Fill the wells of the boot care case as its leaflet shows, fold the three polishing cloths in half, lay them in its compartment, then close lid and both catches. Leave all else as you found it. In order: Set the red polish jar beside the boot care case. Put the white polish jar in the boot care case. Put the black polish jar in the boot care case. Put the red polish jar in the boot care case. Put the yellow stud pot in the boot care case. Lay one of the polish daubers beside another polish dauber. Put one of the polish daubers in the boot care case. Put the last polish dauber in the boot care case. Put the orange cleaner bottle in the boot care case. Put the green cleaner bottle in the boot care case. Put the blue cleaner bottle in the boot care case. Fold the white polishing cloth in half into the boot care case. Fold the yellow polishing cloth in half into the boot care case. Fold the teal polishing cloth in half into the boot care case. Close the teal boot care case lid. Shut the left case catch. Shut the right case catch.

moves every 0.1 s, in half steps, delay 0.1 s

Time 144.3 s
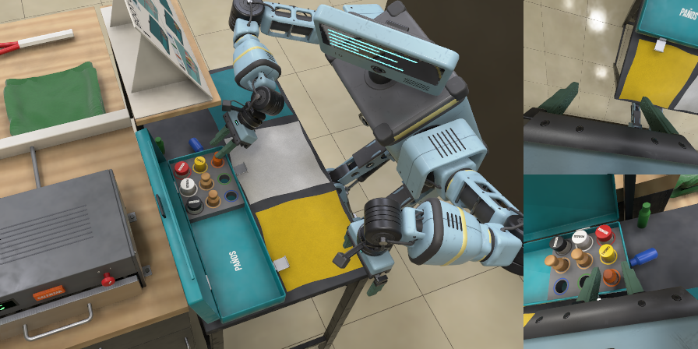C555 R482797477434571474463500593042e503748565 L571764372500600500464500593110e646727370

R443490540
R435498546
R433504548
R433510540
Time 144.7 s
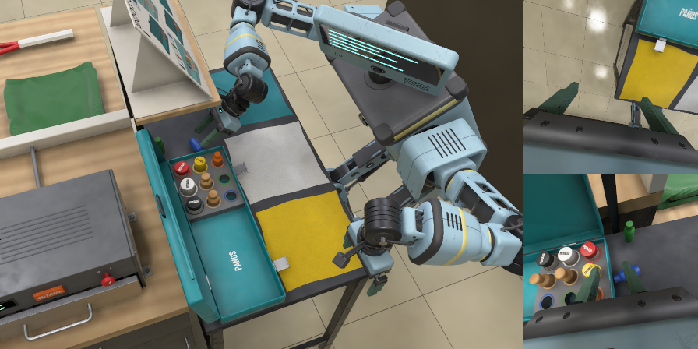C555 R468795487434571473463500593042e505748577 L571764372500600500464500593110e646727370

R433510530500502500503
R434512515
R437516502500500500500
R445518496
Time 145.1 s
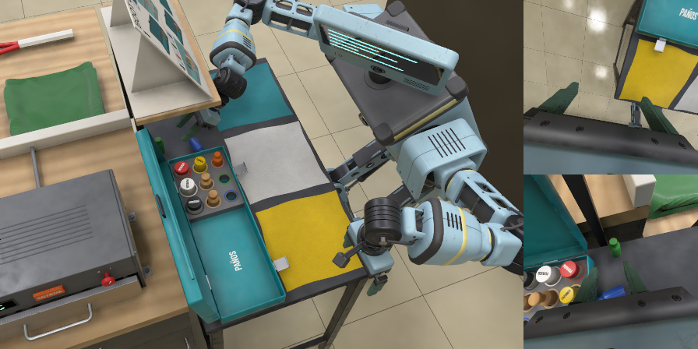C555 R455797491434571474463500593045e505750580 L571764372500600500464500593110e646727370

R452514496e495502484
R470508497e498500487
R486502498
hold
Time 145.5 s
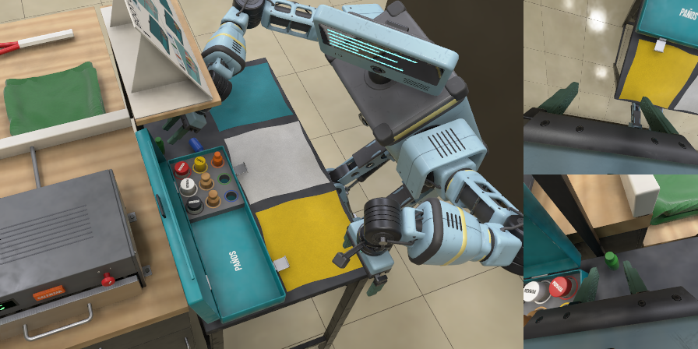C555 R447800490435571474463500593045e504752578 L571764371500600500464500593110e646727370

hold
R500500500
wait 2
R497502500
R496506498
R489514496
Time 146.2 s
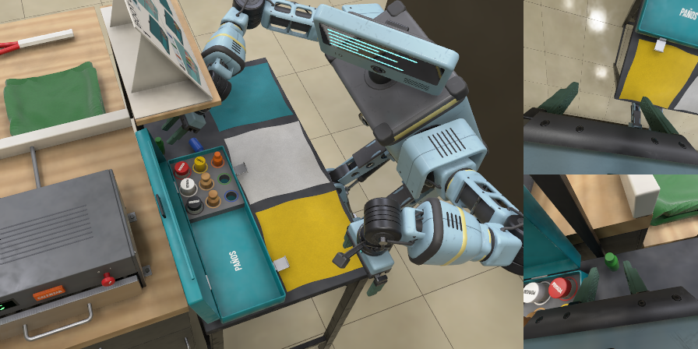C555 R446800490434571474463500593045e504752577 L571764372500600500464500593110e646727370

R481520492500500500497
R476528491
R473530490
R476530491
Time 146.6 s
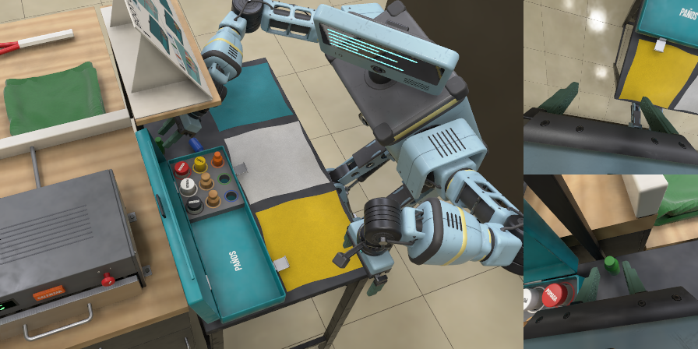C555 R442804489434571474463500593042e503755575 L571764372500600500464500593110e646727370

R478524491
R485516494
R493508498
R499502498
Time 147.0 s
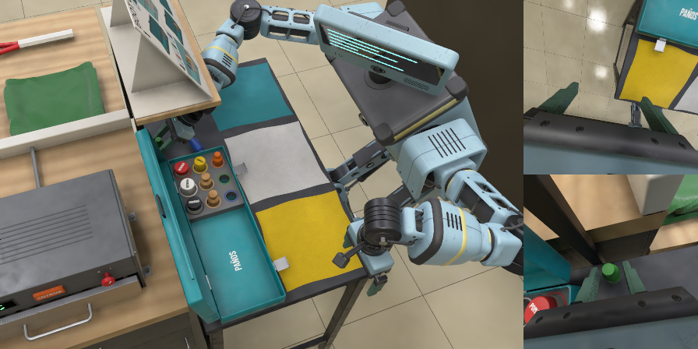C555 R438809487434571474463500593042e503758571 L571764372500600500464500593110e646727370

hold
hold
R500500500500500500494
hold
R500500500500500500494
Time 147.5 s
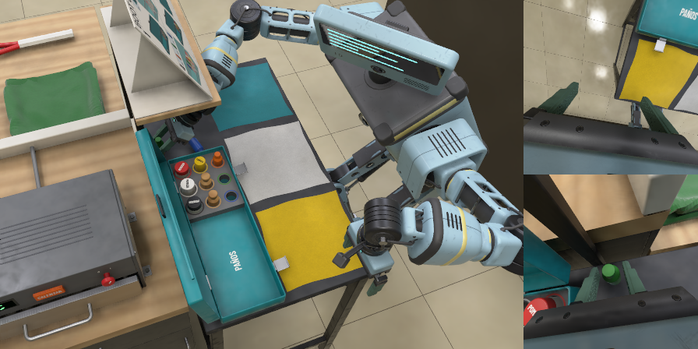C555 R438809487434571474463500593038e503758571 L571764372500600500464500593110e646727370

hold
R500500500500500500494
hold
R500500500500500500494
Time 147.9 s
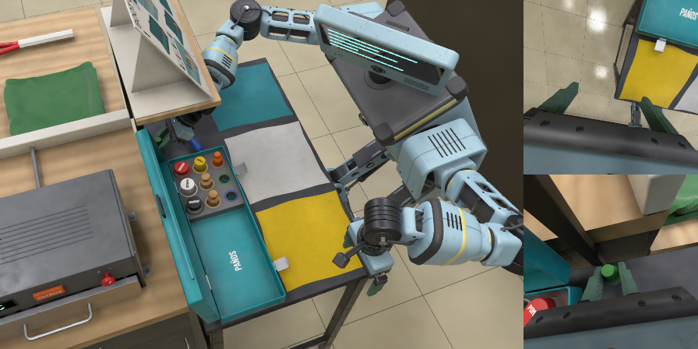C555 R438809487434571474463500593027e503758571 L571764372500600500464500593110e646727370

hold
R500500500500500500494
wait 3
R500498500
R501496502
R504490505
R507484510
R516480515
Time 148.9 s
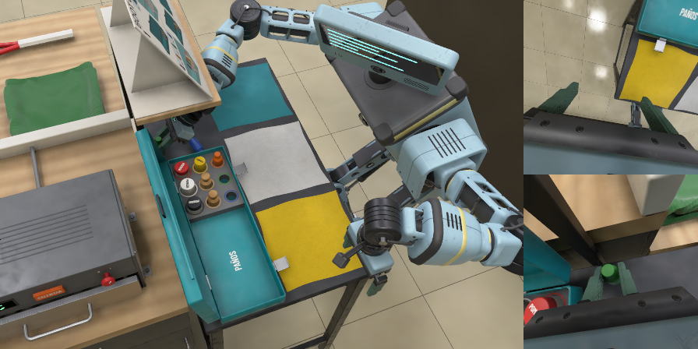C555 R438809487434571474463500593027e503758572 L571764372500600500464500593110e646727370

R526480525
R536482535
R542484543
R546482545e515482554
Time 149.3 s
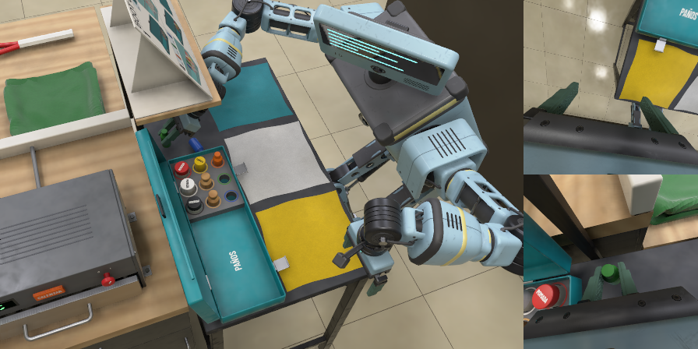C555 R444804493434571474463500593027e505755581 L571764372500600500464500593110e646727370

R551484544
R554484539
R557486530
R562484513
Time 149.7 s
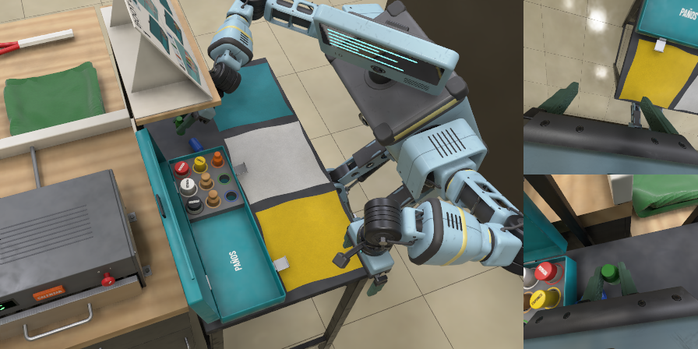C555 R454801501434571474463500593027e507753590 L571764372500600500464500593110e646727370

R567486500
R570486490
R572486486
R571486482e495482484
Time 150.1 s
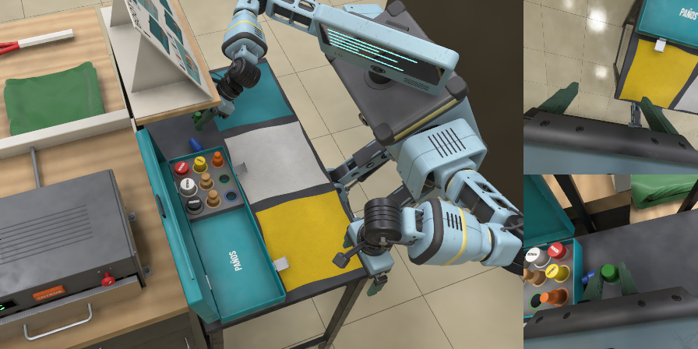C555 R468798502434571474463500593027e509751593 L571764372500600500464500593110e646727370

R565488476e492480473
R557492462e487484452
R546496448e483486438
R538498437
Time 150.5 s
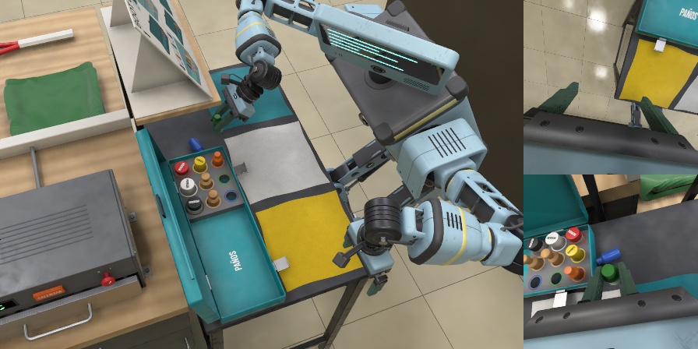C555 R482795497434571474463500593027e507748586 L571764372500600500464500593110e646727370

R534498432
R533498430
R530498430
R522498433
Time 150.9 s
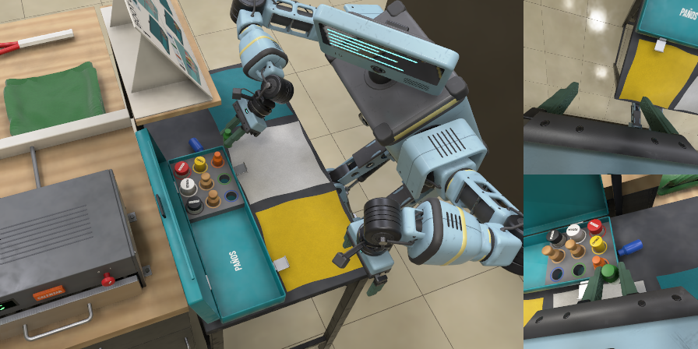C555 R490795483434571474463500593027e504746570 L571764372500600500464500593110e645727370

R513500438
R498502441
R486502445
R481504452
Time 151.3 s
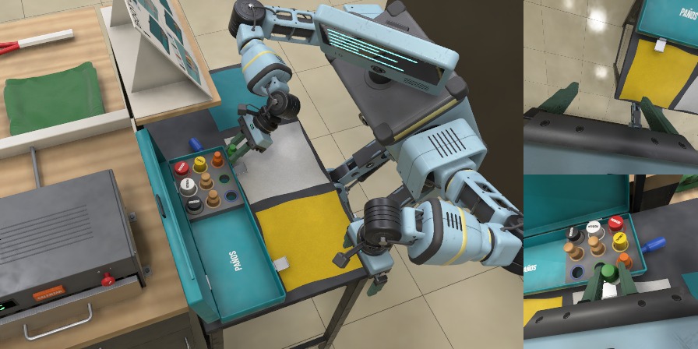C555 R493795469434571474463500593027e504746555 L571764372500600500464500593110e646727370

R479508458
R481516472
R486522485e500510487
R492522493e500508493
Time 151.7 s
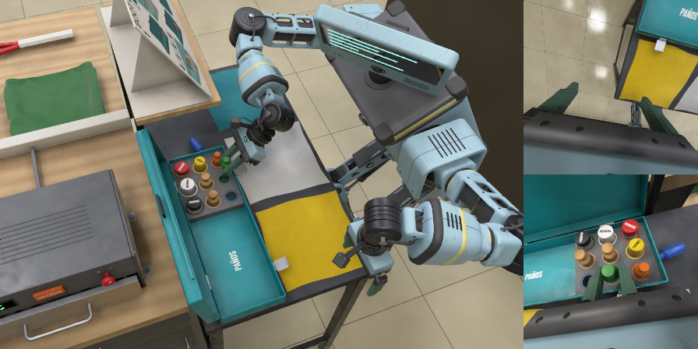C555 R489797460435571474463500593027e504748548 L571764371500600500464500593110e646727370

R496518498e499506496
R498512501
R500506500
hold
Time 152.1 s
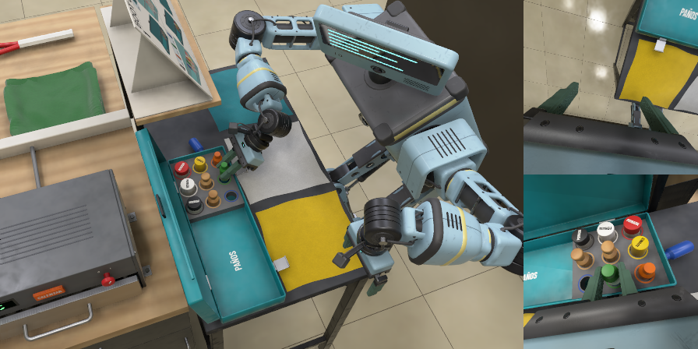C555 R487801459434571474463500593027e504750547 L571764372500600500464500593110e646727370

hold
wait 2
R498502501
R498506501
R500510500
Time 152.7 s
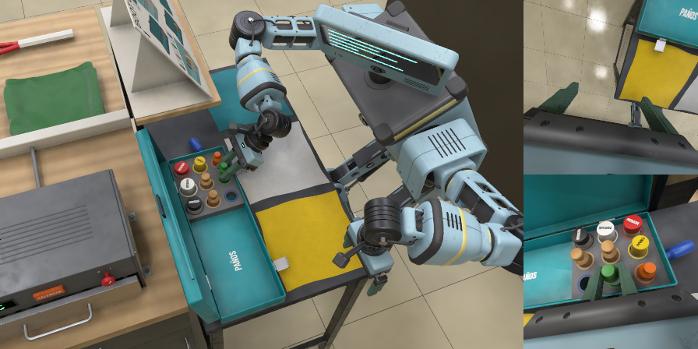C555 R487802459434571474463500593027e504750547 L571764372500600500464500593110e646727370

R500514500
R500516500
R500518500
R500518500
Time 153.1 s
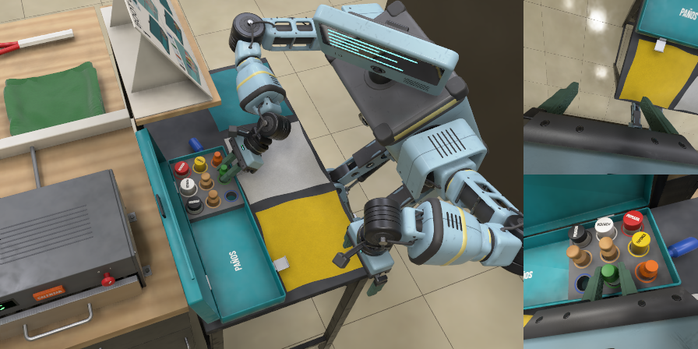C555 R487804459434571474463500593027e504751547 L571764372500600500464500593110e646727370

R500516500
R502514499
hold
R500504500
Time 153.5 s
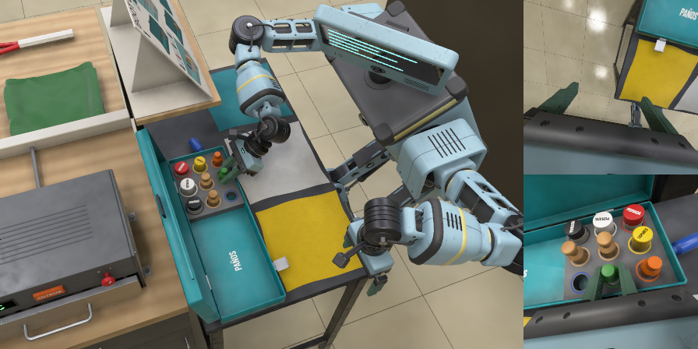C555 R487808459434571474463500593027e504754546 L571764372500600500464500593110e646727370

hold
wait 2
R500500500500500500510
R500500500500500500509
hold
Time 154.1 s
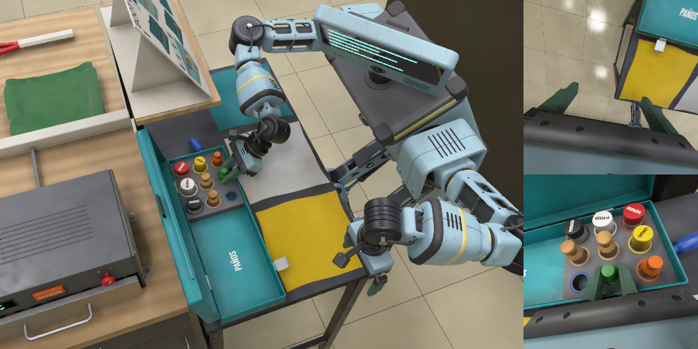C555 R487808459434571474463500593034e504754546 L571764372500600500464500593110e646727370

hold
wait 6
R503498500
R505494504
R514484505
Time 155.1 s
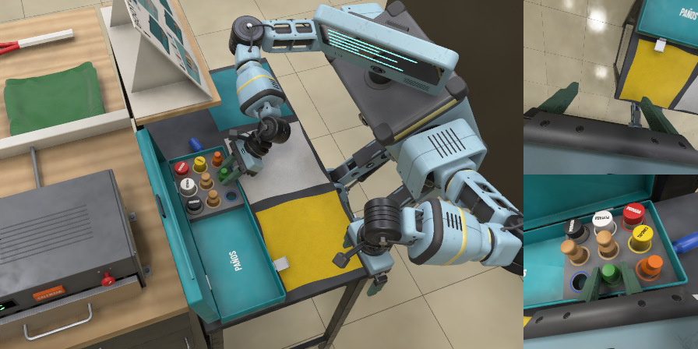C555 R488808459434571474463500593036e504754546 L571764372500600500464500593110e646727370

R522476509500500500503
R530466513
R534462515
R535462516500502500500
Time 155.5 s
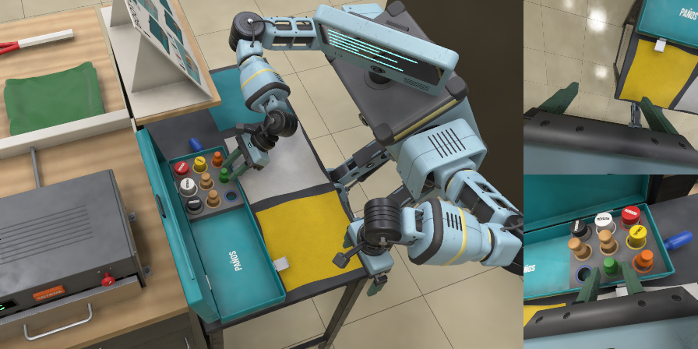C555 R493802462434571474463500593039e504751547 L571764372500600500464500593110e646727370

R532466516496506498503
R520476517492512496500
R510486517488520494500
R503496520484526489500
